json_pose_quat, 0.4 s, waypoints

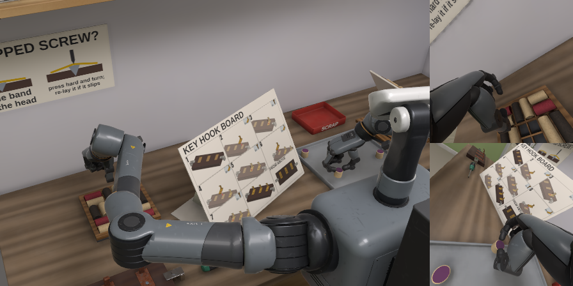R 442 -229 828, 0 0 -100, 46 89 0, 8, tips 17 28 108, 25 62 109, 6 44 70, -13 40 62. L 683 435 863, 0 -1 -100, -98 -18 0, 19, tips 17 -22 107, 26 -70 108, 6 -43 74, -13 -41 66. Base. Camera -441 627 1793, 72 -35 -60, -43 -90 1
{"right": {"position": [0.442, -0.229, 0.828], "rotation": [0.001, -0.235, -0.972, 0.002], "gripper": 0.008, "thumb": [0.017, 0.028, 0.108], "index": [0.025, 0.062, 0.109], "middle": [0.006, 0.044, 0.070], "ring": [-0.013, 0.040, 0.062]}, "left": {"position": [0.683, 0.435, 0.863], "rotation": [0.003, 0.769, -0.640, 0.003], "gripper": 0.019, "thumb": [0.017, -0.022, 0.107], "index": [0.026, -0.070, 0.108], "middle": [0.006, -0.043, 0.074], "ring": [-0.013, -0.041, 0.066]}, "base": [0.000, 0.000, 0.000]}

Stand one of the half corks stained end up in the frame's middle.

{"right": {"position": [0.421, -0.131, 0.840], "rotation": [0.001, -0.116, -0.993, 0.004], "gripper": 0.000, "thumb": [0.018, 0.034, 0.105], "index": [0.025, 0.055, 0.106], "middle": [0.006, 0.044, 0.065], "ring": [-0.013, 0.041, 0.058]}, "left": {"position": [0.682, 0.435, 0.869], "rotation": [0.003, 0.769, -0.639, 0.003], "thumb": [0.017, -0.021, 0.108], "index": [0.026, -0.071, 0.109], "middle": [0.006, -0.043, 0.075], "ring": [-0.013, -0.041, 0.067]}}
